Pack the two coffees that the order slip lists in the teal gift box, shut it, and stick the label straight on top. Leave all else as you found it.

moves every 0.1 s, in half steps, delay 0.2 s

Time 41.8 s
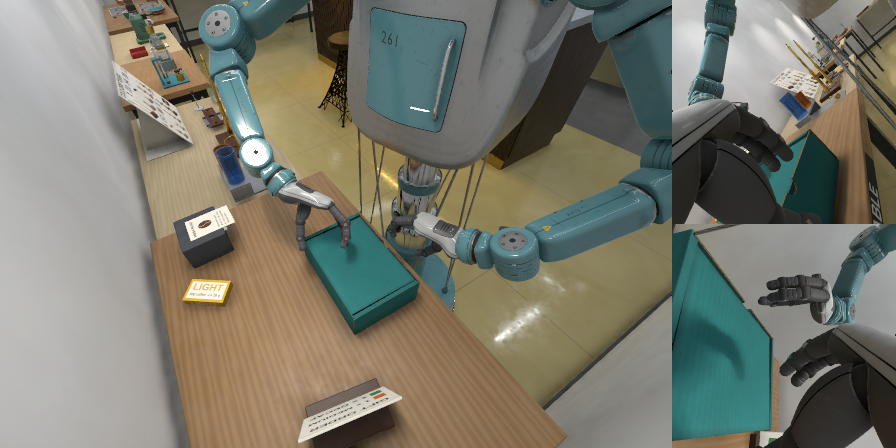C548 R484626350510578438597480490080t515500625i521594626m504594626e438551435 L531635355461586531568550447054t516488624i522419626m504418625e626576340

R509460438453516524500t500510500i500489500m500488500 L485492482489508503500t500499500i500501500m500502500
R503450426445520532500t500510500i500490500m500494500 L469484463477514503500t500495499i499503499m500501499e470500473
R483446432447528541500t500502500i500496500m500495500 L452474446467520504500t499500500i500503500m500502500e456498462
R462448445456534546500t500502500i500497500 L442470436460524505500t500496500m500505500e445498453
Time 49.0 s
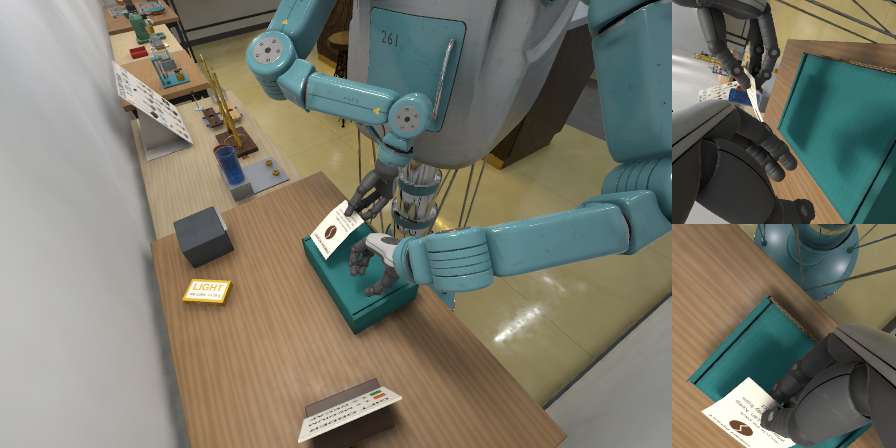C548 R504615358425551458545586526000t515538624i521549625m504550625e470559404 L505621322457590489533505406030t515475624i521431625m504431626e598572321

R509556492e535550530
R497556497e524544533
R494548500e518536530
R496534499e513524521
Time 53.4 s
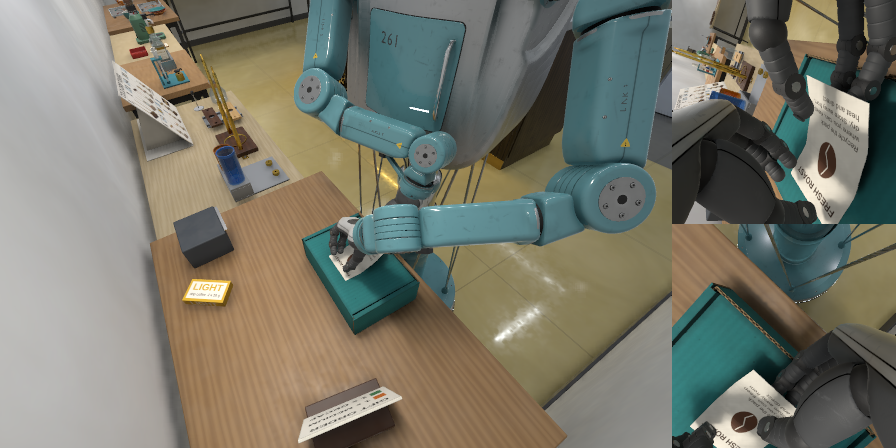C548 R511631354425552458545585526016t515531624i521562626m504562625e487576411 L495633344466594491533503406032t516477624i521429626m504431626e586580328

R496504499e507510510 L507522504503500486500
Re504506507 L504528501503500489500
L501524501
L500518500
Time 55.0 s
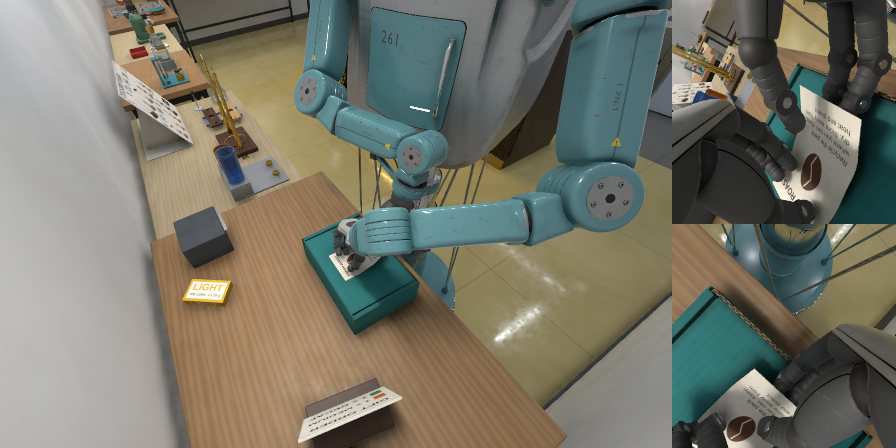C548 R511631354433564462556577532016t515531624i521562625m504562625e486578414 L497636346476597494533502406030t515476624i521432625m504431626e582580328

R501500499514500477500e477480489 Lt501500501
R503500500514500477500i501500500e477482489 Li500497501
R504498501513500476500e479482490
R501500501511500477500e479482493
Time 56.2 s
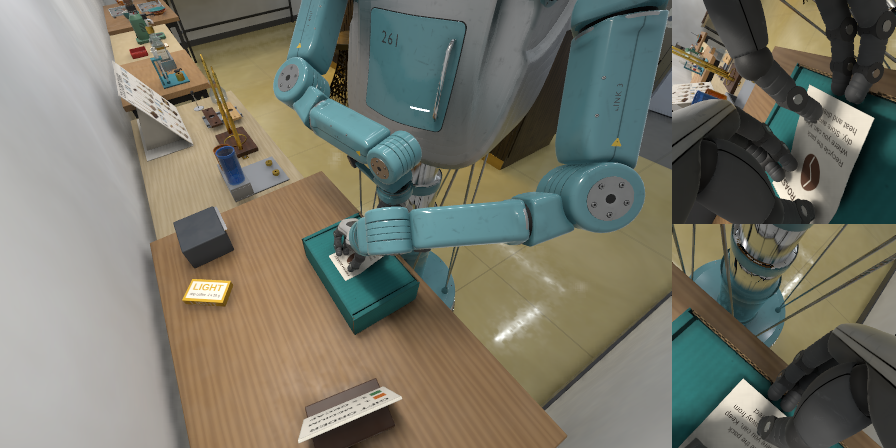C548 R515632355455586475575551542016t515531624i521562626m504562625e477570409 L497636346476597493533502406030t515476625i521432625m504431626e583580328

L499500499500500500500t501501500
hold
Li501496501
Li500499500
L500500500t499499500
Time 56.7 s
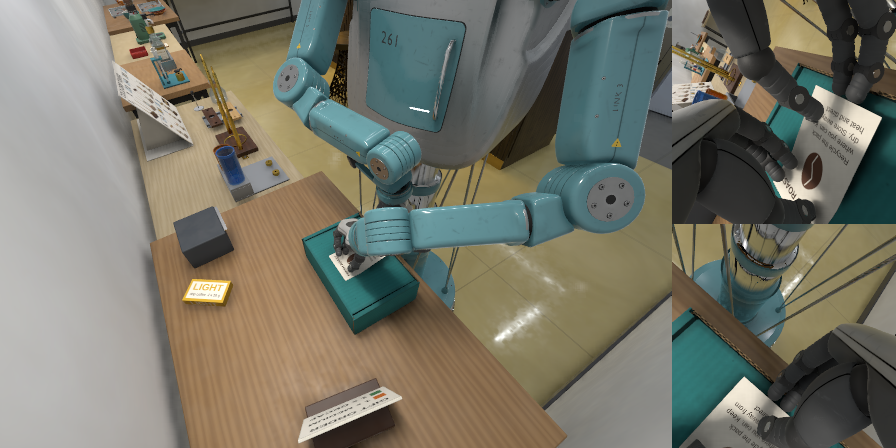C548 R514632355455586475575551543016t515531624i521562626m504562625e477570409 L497636345476597494533502406031t516476625i522429626m504431626e582580328

hold
Li499500500
Li499501500
hold
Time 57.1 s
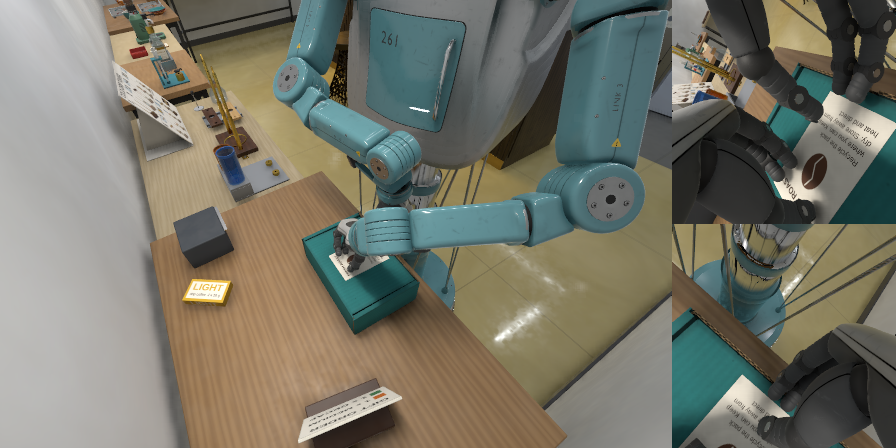C548 R514632355455586475575551543016t515531624i521562626m504562625e477570409 L497636345476597493533502406031t515476625i521429626m504431626e582580328

R497498511t500494500i500506500m500506500 Lt500502500i500500499m500498500
R489490531t500488500i500512500m500512500
R476480552 L503494503499500504500
R464472569 L508484503497500511500
R454466579 L523482509496500518500
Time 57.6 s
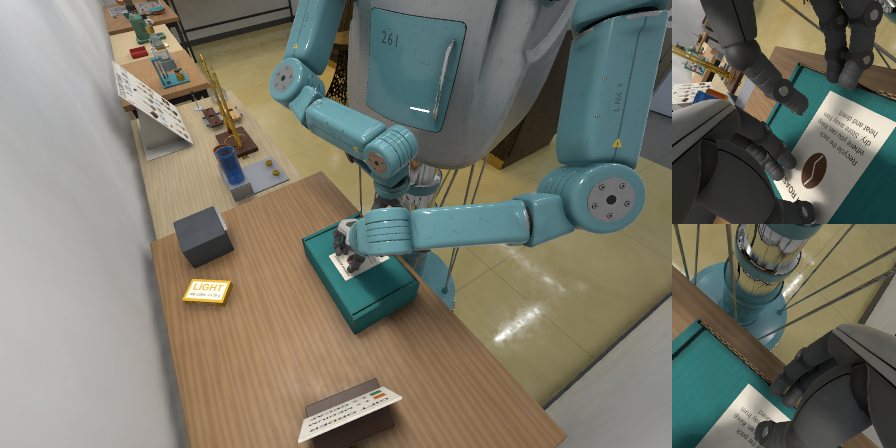C548 R513630360455586475575551543031t515524624i521570626m504570625e475571411 L497636345476597493533502406033t515477625i521429625m504429626e583580328

R444462583 L539488520496500521500
R440458582 L542504523496500521500
R439460580 L528524514497500520500
R446466568 L511530506499498513500
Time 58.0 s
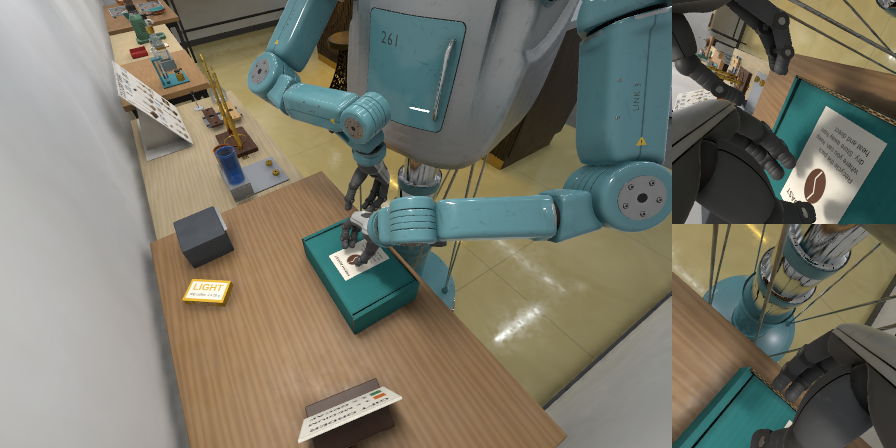C548 R503623376456586475575551542040t515519624i521574626m504574625e460571423 L502633348464593490533503406034t515477625i521429625m504429626e592580328

R459474549 L501522501
R474484531 L500502500
L503484500500502500500t501500500
L514476506i500500501
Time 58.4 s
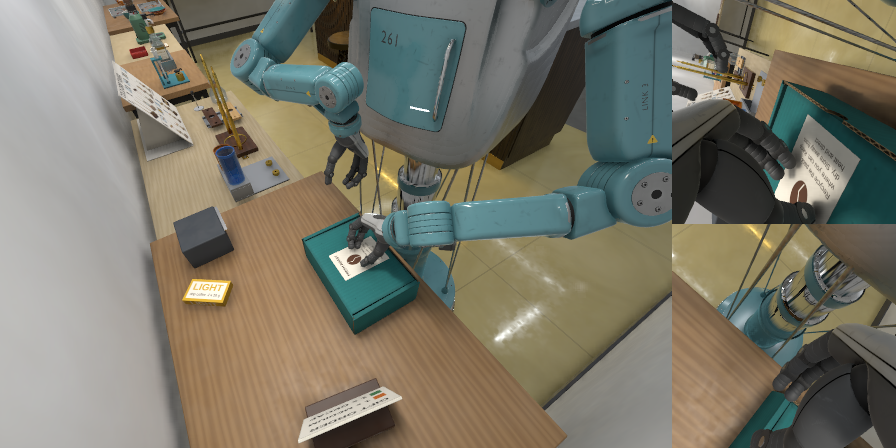C548 R493616389456586475575551542040t515519624i521574626m504574625e449568436 L504636349456589489533504406034t514478624i521429625m504429626e600581331

L532480519
L538502521
L524522513
L508530506
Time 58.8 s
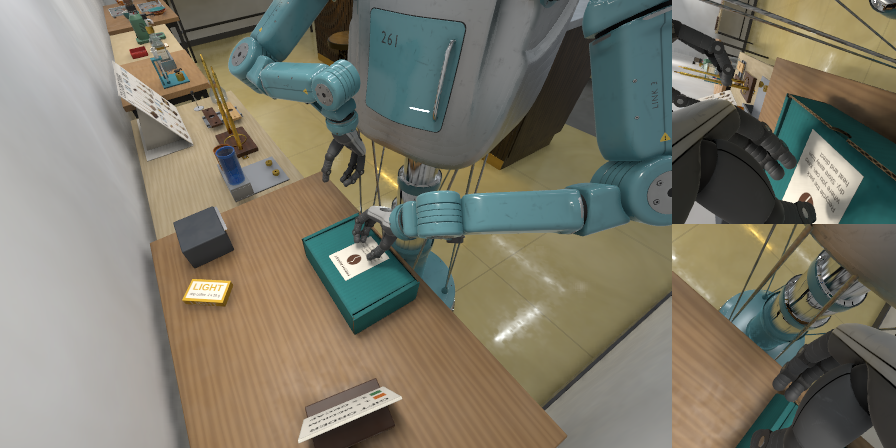C548 R492616390455586475575551543040t515519624i521574626m504574625e448568438 L509633352456589489533504406034t515477624i521429626m504429626e603580330

L501522501
L501512501
R500500500 L501512499i501499500
L501500499
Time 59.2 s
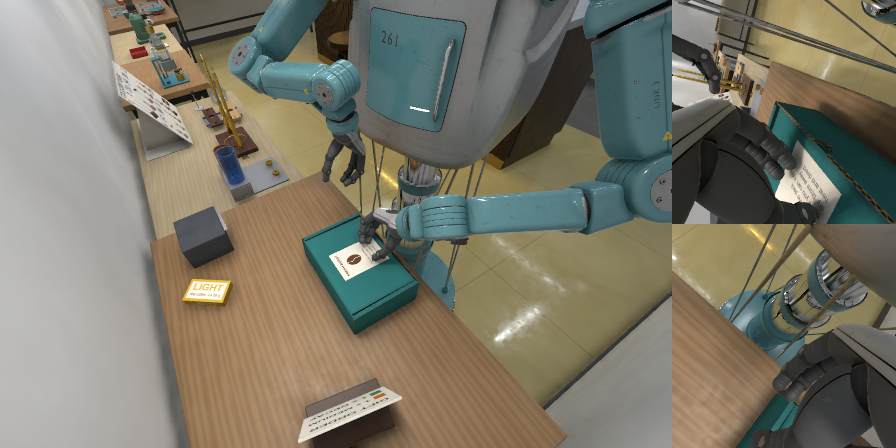C548 R492616390455586475575551543040t515519624i521574626m504574625e448568438 L510637353456589489533505406034t514478624i520430626m504429626e606580332

L501480499
L506464492
L516460479
L528460463
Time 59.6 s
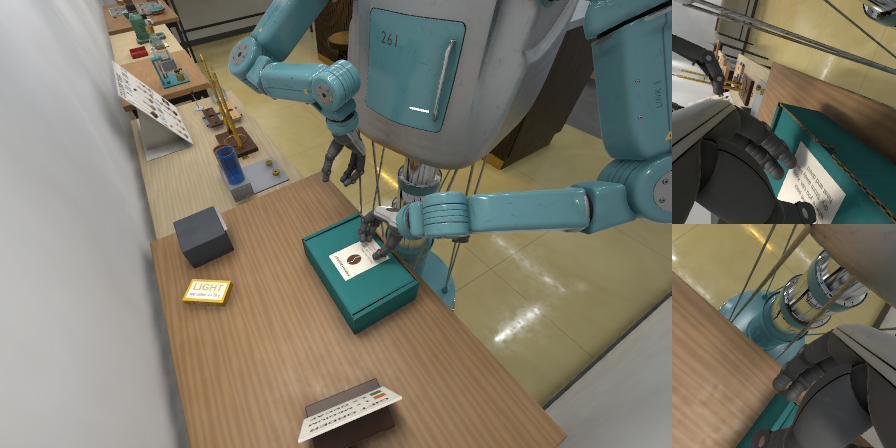C548 R492616390455586475575551543040t515519624i521574626m504574625e448568438 L511634353456589489533505406034t515478624i521429626m504429626e606580331

L538454448
L546448441
L547446439
L547446439
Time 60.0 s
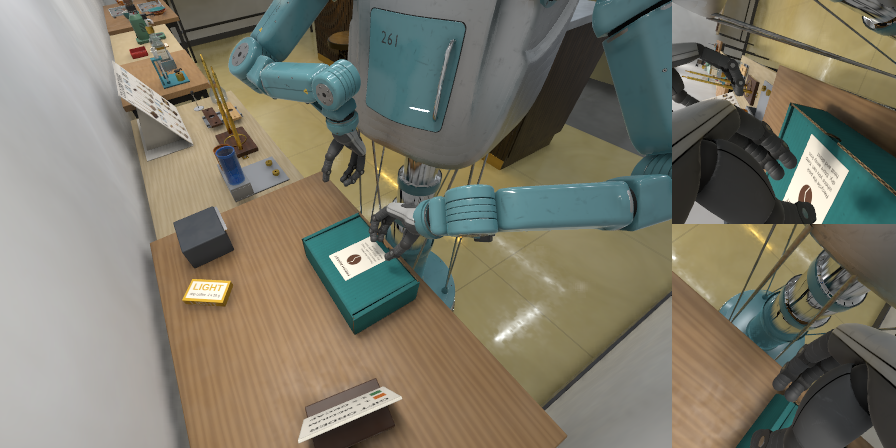C548 R492616390455586475575551543040t515519624i521574626m504574625e448568438 L517625344456589489533504406034t515478624i522429626m504429626e612573326

L546448441
L541454448
L533464459
L520478475
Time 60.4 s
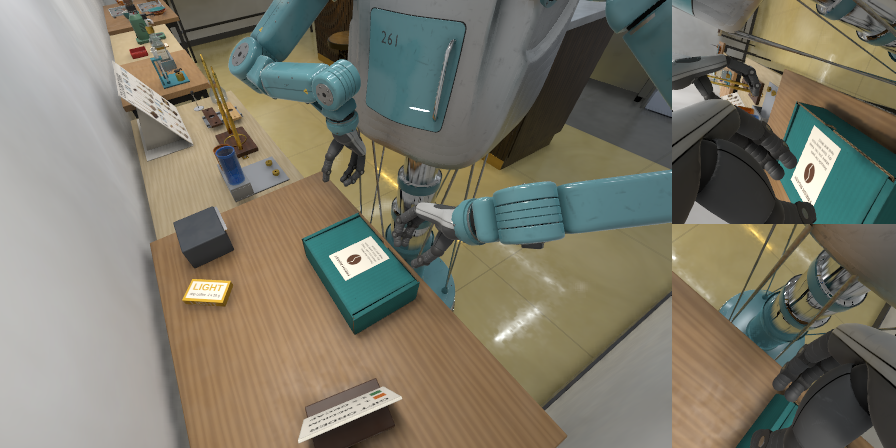C548 R492616390455586475575551543040t515519624i521574626m504574625e448568438 L527613332456589489533504406034t515478624i522429626m504429626e622561321

L509490489
hold
hold
hold
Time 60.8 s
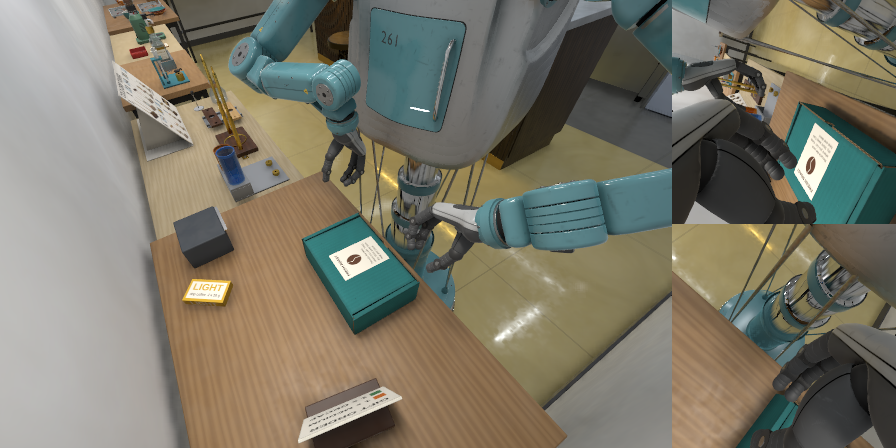C548 R492616390455586475575551543040t515519624i521574626m504574625e448568438 L531609327456589489532505406034t515478624i522429626m504429626e626555319

hold
hold
hold
hold
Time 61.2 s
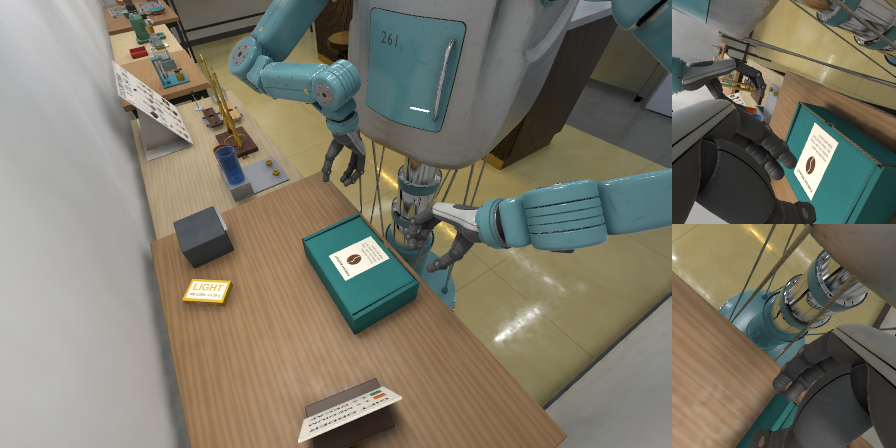C548 R492616390455586475575551543040t515519624i521574626m504574625e448568438 L531609327456589489533504406034t515478624i522429626m504429626e626555319

hold
hold
hold
hold
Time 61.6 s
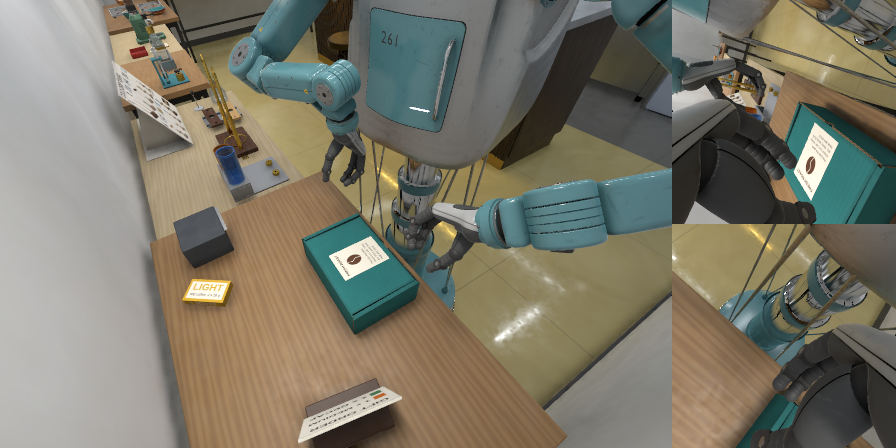C548 R492616390455586475575551543040t515519624i521574626m504574625e448568438 L531609327456589489533504406034t515478624i522429626m504429626e626555319

done
